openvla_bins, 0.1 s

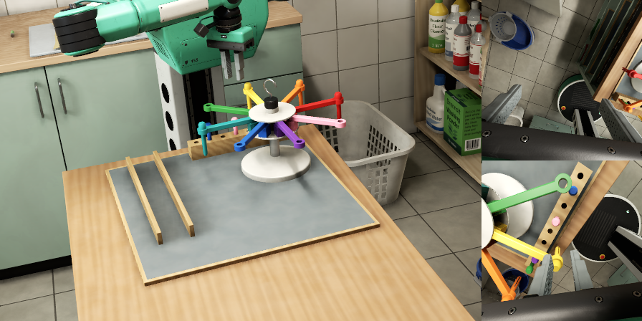R -16 -216 2009, 11 89 45, -83 -17 53, 25. L 421 -418 1922, 9 88 46, -89 27 -35, 110. Base. Camera 1794, -9 -88 -46

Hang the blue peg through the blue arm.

117 134 123 125 99 114 56 128 128 128 128 128 128 255 128 128 128
